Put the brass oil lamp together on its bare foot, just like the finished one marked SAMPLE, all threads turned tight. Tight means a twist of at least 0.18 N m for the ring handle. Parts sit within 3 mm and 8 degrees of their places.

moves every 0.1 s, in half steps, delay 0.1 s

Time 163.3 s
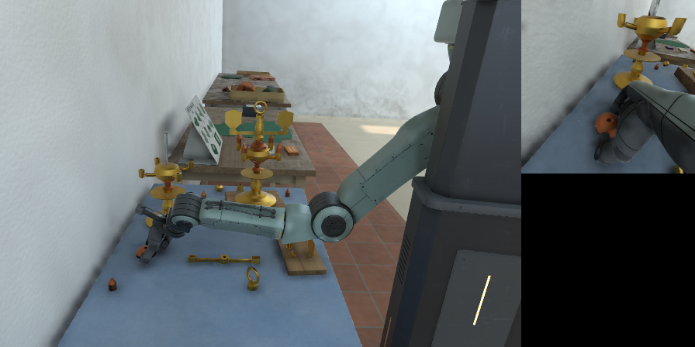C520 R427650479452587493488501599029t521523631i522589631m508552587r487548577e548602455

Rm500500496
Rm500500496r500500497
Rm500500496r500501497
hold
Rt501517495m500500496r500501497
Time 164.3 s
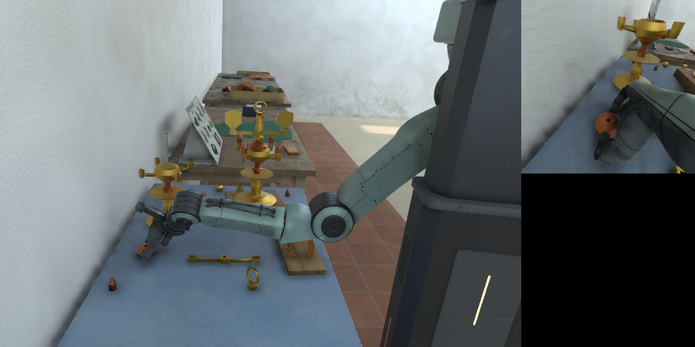C520 R427646479452588494488501599029t521523631i522589631m508553576r487550568e547601455

R495406527505502497500
R494402530505504497500
R492402530507504494500
R491400528507504494500
R494402530505504497500
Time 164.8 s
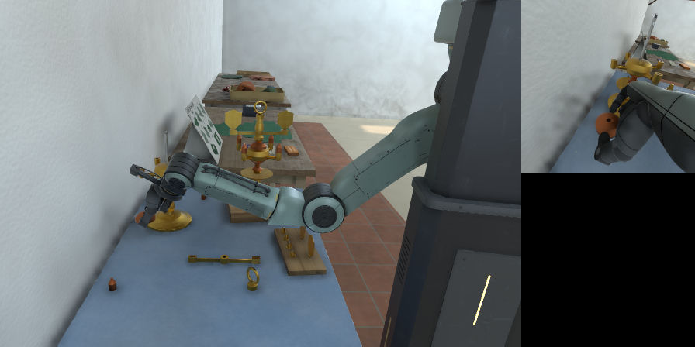C520 R425620487455589500491496599029t521523631i522589631m508554576r486552567e540594457

R495402534505502497500
R500406541504502499500
R507408544504502501500
R509410547
R512410549500502502500
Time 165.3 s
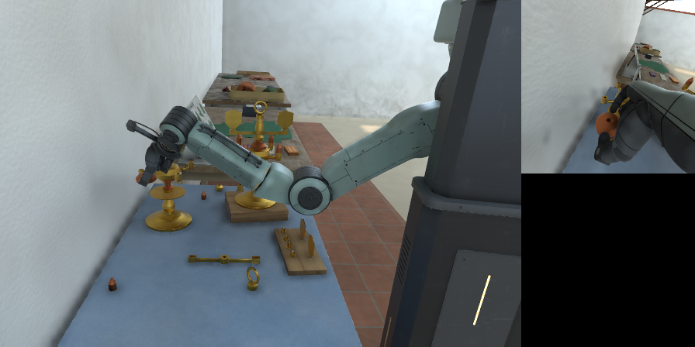C520 R425595498456590505493492599029t521523631i522589631m508554576r486552567e533585462

R510412551
R511416555498500502500
R511424565495498503500
R513436575493496504500
R516460578491494504500
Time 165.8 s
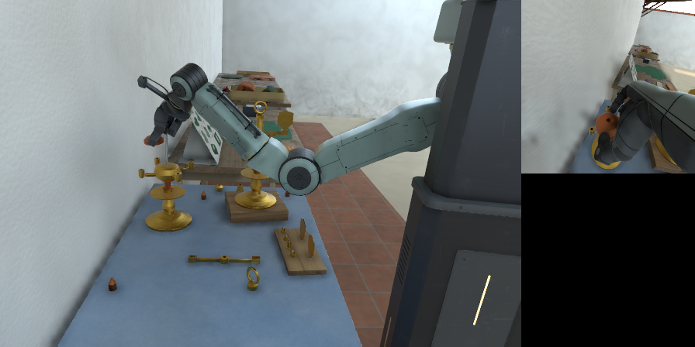C520 R427573514454589502493494600029t521523631i522589631m508554576r486552567e528576473

R515484573491494504500
R511500557493494504500t502517494i501484495
R509508537
R507508517498500500500
hold
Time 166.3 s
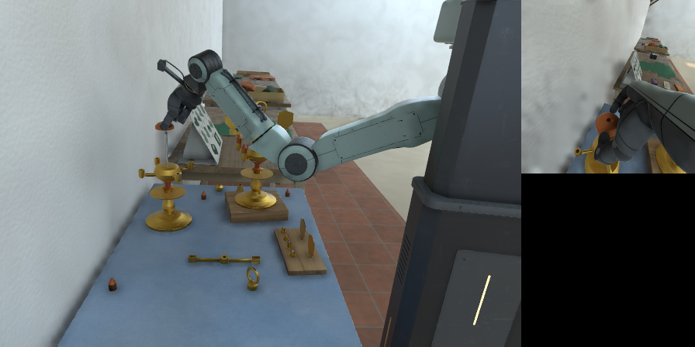C520 R430571529452588494488501599029t522523631i522590632m508554576r486552567e530575483

hold
R500496500
hold
R502500500502500502500
R502508500505500503500
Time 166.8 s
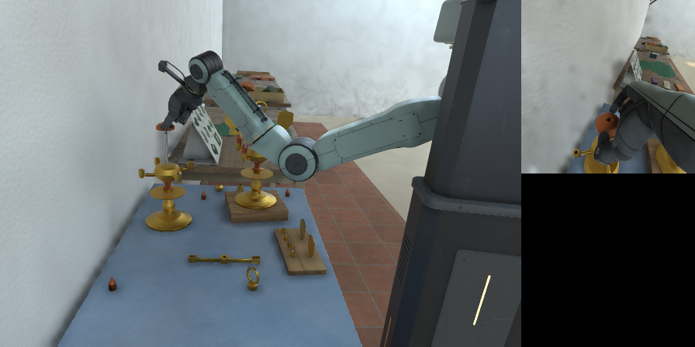C520 R430571529452587494489500599029t522523631i522590632m508554576r486552567e530576483

R502514498
R502514498
R502518500
R502528502
R502542500
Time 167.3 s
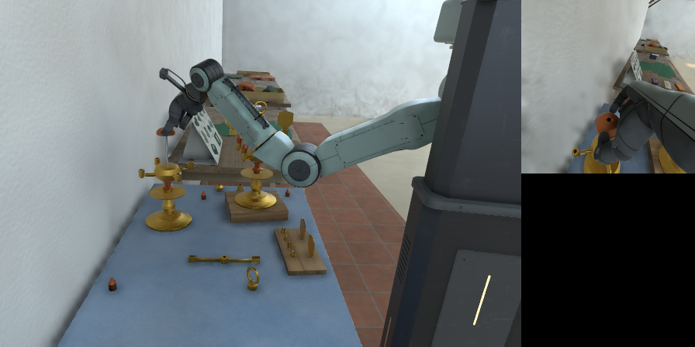C520 R430577529451587495489499599029t522523631i522590632m508554576r486552567e533580482

R500558500
R500570500
R502580500
R502572500
R502550500
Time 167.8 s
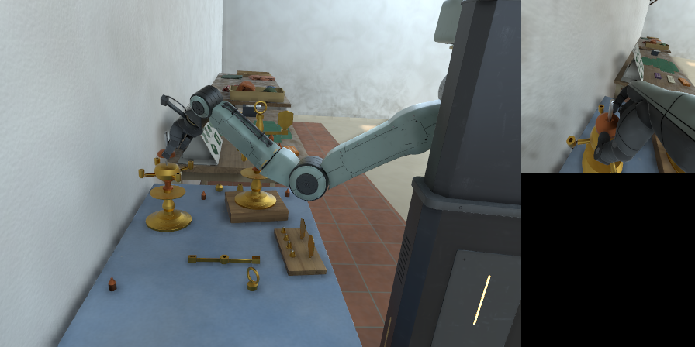C520 R430596529451587495489499599029t522523631i522590632m508554576r486552567e539589480

R502524500
R502506500
hold
hold
R500500500t501513496i502488496
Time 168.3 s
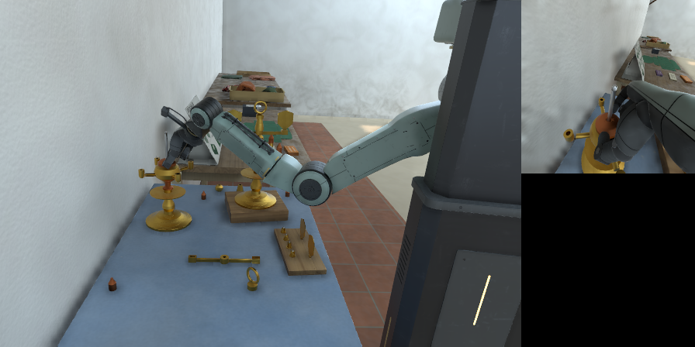C520 R430600529451587495489499599029t522523631i522590632m508554576r486552567e540590480

R500502500t500504499i500496499
Rt500500501i500500501
Rt500499502i500501502
Rt498499503i499501503
Rt499498503i499502503
Rt500498504i499502504
Rt499499502i499502503
Rt498499502i499501502
R500498500t499500501
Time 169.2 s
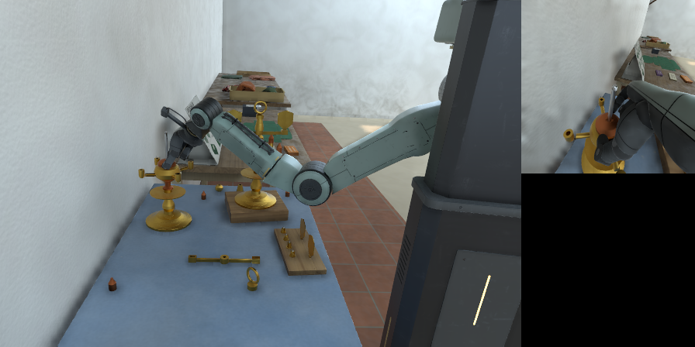C520 R430600529451587495489499599034t521520636i520593638m508554576r486552567e540590480

R500490500i500499500
R502478500t501500500
R502470500m500499502r500499502
R500468500t500499499i500501499m500499507r500498506
R500480500t500498499m500498509
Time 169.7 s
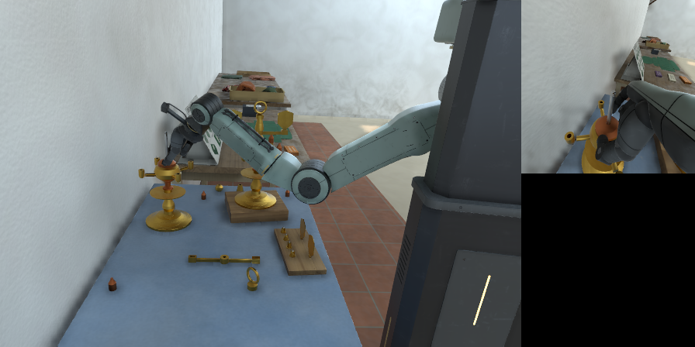C520 R431595529451587495489499599034t521520637i520593638m508553577r486551568e538588480

Ri500501500m500499509r501499506
Rm500500507r501499506
Rr501499506
Rr500499504
Rt500497503i499504504
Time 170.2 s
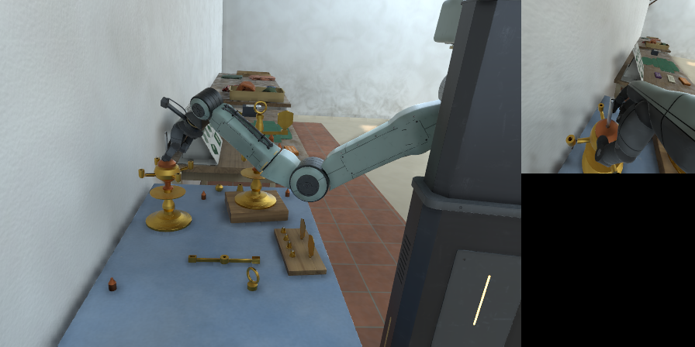C520 R431594529451587495489499599035t521519636i520594638m508552589r487549578e538588480

Rt501488509i499514510
Rt500478512i499524511
Rt492475508i500525506m499500501
Rt498481503
Rt502492499i501506499
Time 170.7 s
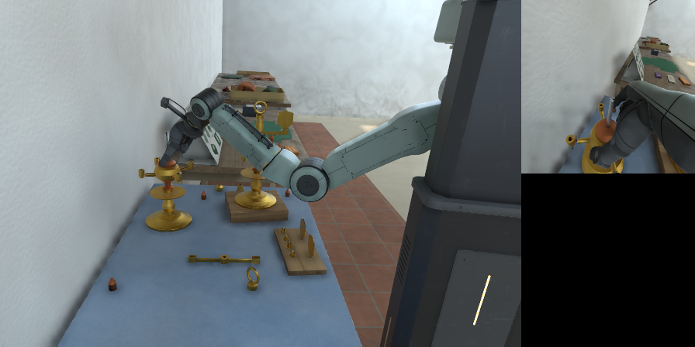C520 R431594529451587495489499599075t517493649i519622649m508552589r487549579e538588480

Rt504497499
Rt501499500
hold
hold
hold
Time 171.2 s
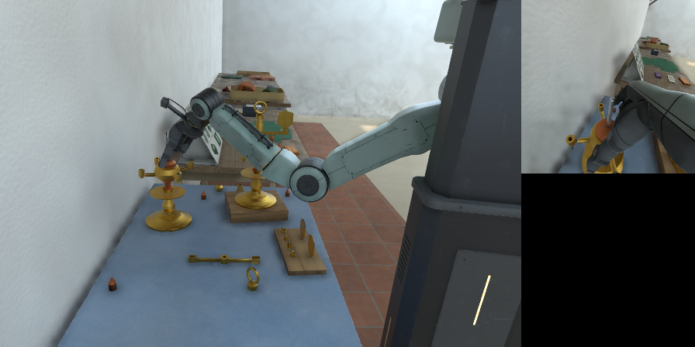C520 R431594529451587495489499599082t520488648i520625648m507552590r487549579e538588480

hold
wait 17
R518494498502498498500t500503501i500492502
R538488494503496493500t500506501i500488502
R557486489504494489500t500509501i500486501
R570490482505492487500t500510500i500488500
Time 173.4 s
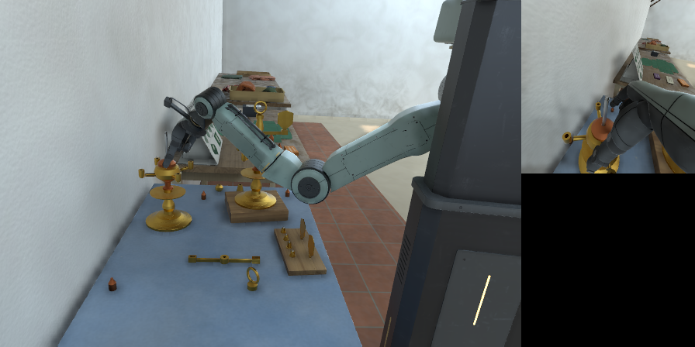C520 R436592528454589496487498599073t520492649i520615650m507552590r487549579e541591480

R582502473507490482500t500510500i500490500
R591516467508490480500t500511500i500490500
R591530467508488478500t500511500i500489500
R590542472506486478500t500511500i500489500
R585552475506486478500t500511500i500489500
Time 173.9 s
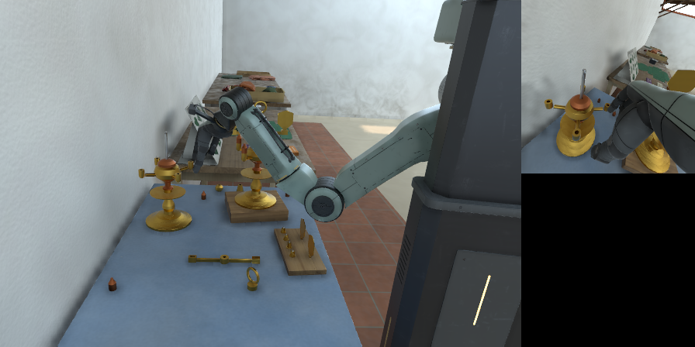C520 R460596521469595499476493597048t520508649i520598650m507552590r487549579e553604475

R583558475505484476500t500511500i500489500
R583558475505484476500t500510500i500489500
R585556479506486478500t500510500i500495500
R587556485506486478500t500510500i500495500
R588554490506484480500t500501500i500498500
